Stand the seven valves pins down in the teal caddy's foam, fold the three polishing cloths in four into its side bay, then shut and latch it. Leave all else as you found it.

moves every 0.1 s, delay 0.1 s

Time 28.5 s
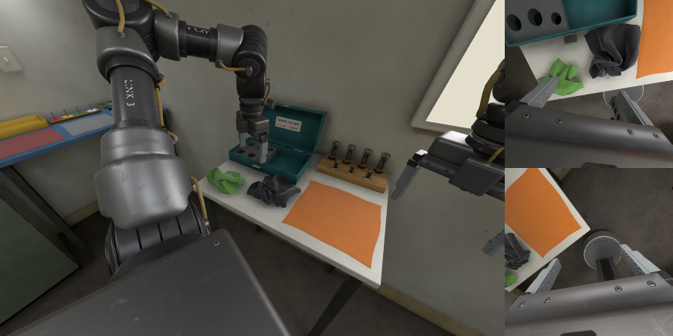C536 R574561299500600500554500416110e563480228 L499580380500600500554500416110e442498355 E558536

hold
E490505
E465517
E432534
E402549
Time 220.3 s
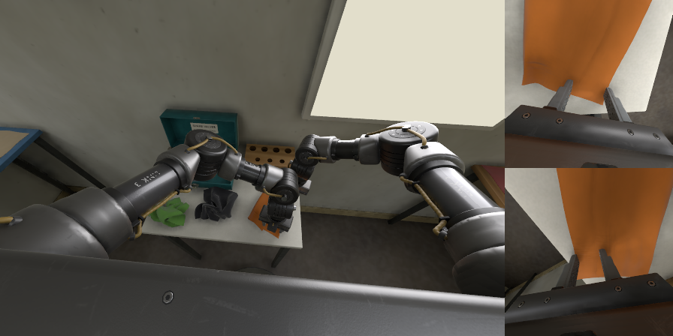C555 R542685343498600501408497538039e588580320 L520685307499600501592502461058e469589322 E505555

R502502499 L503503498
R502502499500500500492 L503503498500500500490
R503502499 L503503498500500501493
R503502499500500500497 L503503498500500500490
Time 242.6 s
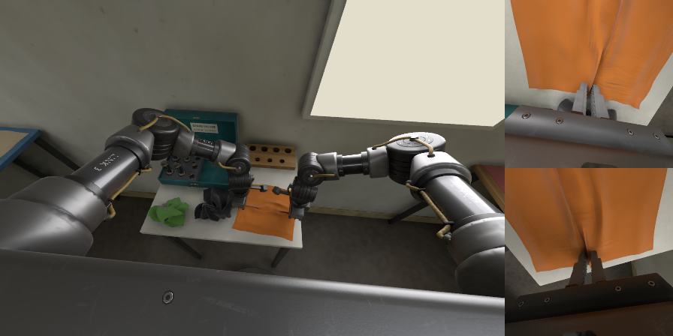C555 R541685321500600500519500598010e593584317 L489685331500600500482500402009e439581332 E505555

R500501500499500500506
hold
hold
R500501500500500500497
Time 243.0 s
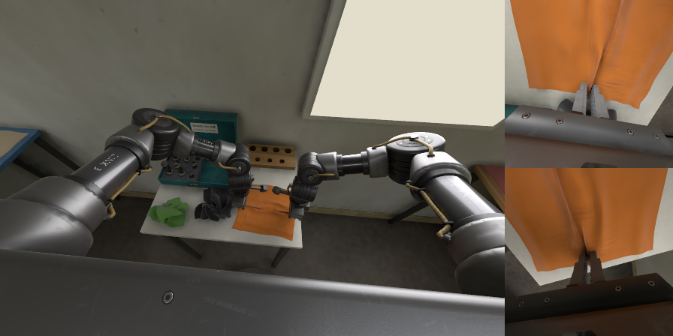C555 R541685321500600500519500598010e593584317 L489685331500600500482500402009e439581332 E505555

hold
hold
R500501500500500500506
hold
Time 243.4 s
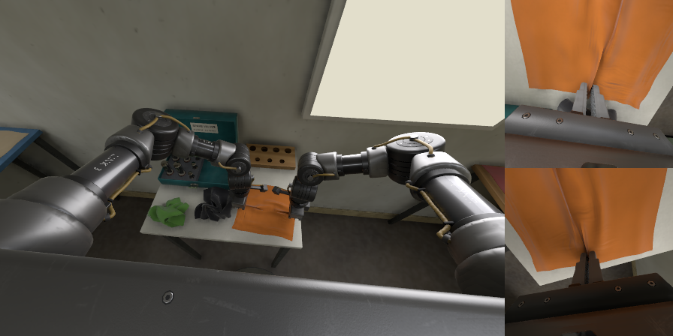C555 R541685321500600500519500598004e593584317 L489685331500600500482500402009e439581332 E505555

hold
hold
R500501500500500500497 L499502500499500500497
hold
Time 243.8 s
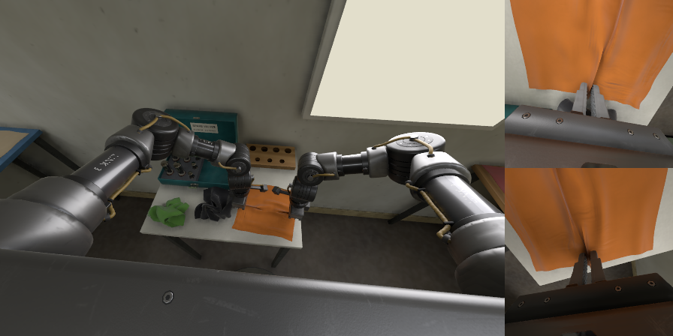C555 R541685321500600500519500598009e593584317 L489685331500600500482500402009e439581332 E505555

hold
R500501500500500500505
R500501500500500500495 L500502500500500500495
hold
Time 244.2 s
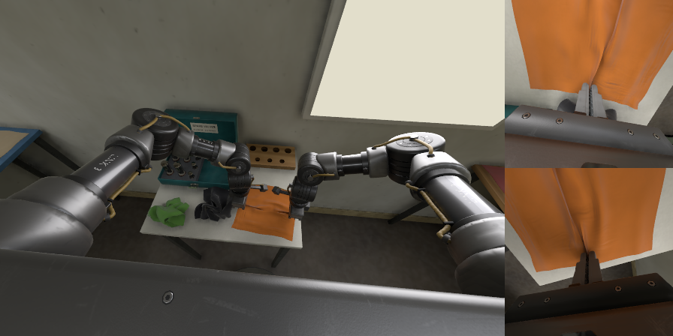C555 R541685321500600500519500598006e593584317 L489685331500600500482500402002e439581332 E505555

hold
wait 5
R501495500500499501500 L499496500500500499500
R501488500500499502500 L499489499500499498500
R501481501500499502500 L499482499500499498500
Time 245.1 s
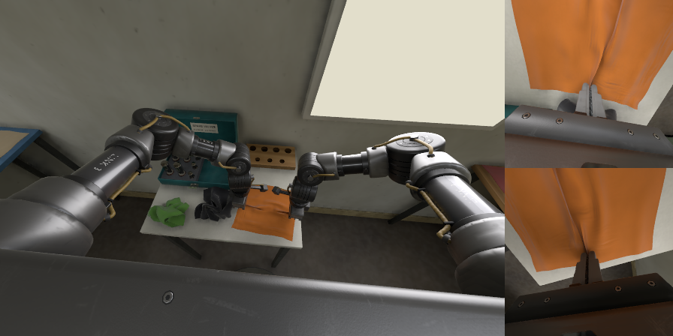C555 R541684321500600500518500598002e593584317 L489685331500600500482500402002e438581332 E505555

R500477501500499503500 L499477499500499498500
R499474501500499503500 L499474499499499497500e487482505
R500473501501499503500 L498473499499498496500e486480505
R500472501501498503500 L499472499499498496500
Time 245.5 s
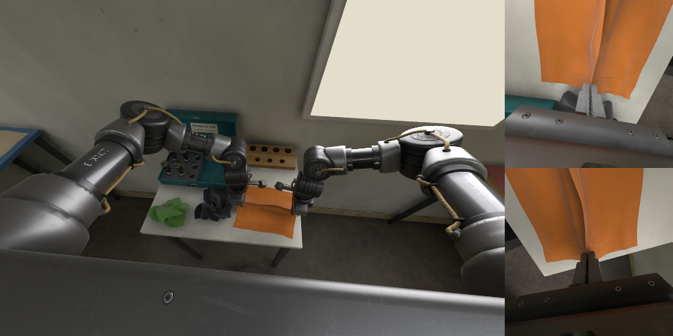C555 R541676322496600500517500599002e598579317 L489677331504600500483500401002e434576334 E505555

R501473501500498504500 L499472498499498496500
R501474502500498505500 L500474497499498496500
R501476502501498505500 L499476498499498496500
R501479502501497505500 L500480498499498495500
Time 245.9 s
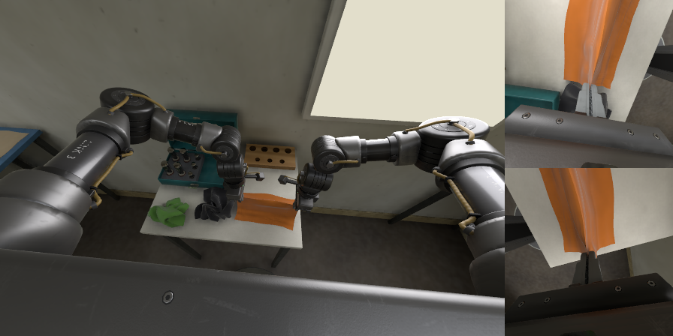C555 R541666322491600501515500599002e603572316 L488666330509600499486500401002e428569335 E505555

R501483502501497505500 L500483497499498495500
R502487504500495504500 L501488495499495496500
R503490505500492502500e509490498 L503490493499492498500
R506492508501489501500e507488499 L505492490499489499500
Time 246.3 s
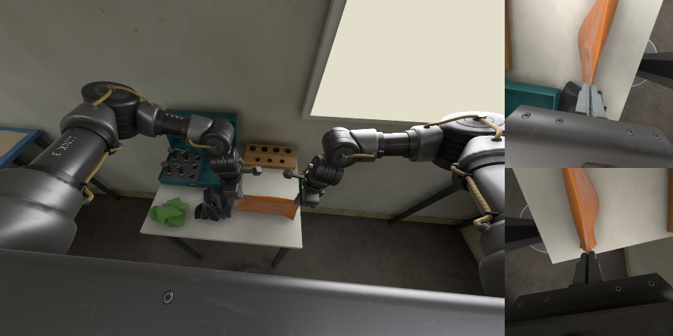C555 R542659323484599502510500599002e609568315 L489659329515599498490500401002e422566335 E505555

R508493511501487501500 L508492488499487499500
R509493513501486502500 L510493485499485498500
R508493514501484502500 L511493483498484498500
R508494514502484502500 L511494482498484498500
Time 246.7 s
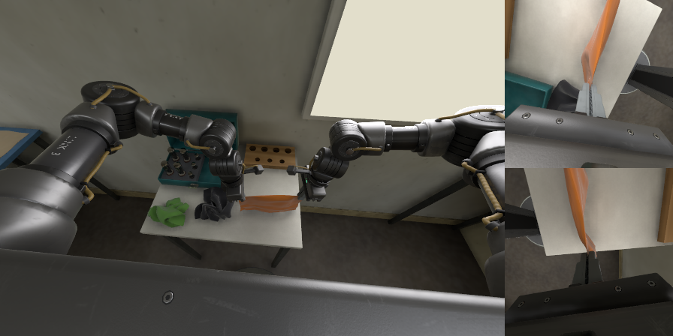C555 R544656327482598500493499600002e611564314 L491656324517598500507499400002e423566335 E505555

R507495514502484501500 L512495482498484498500
R506497513502485501500 L512497483498485499500e516501501
R504497512502485501500 L512498485499485499500e517502501
R503499511502486501500 L513499487498486499500e516502501
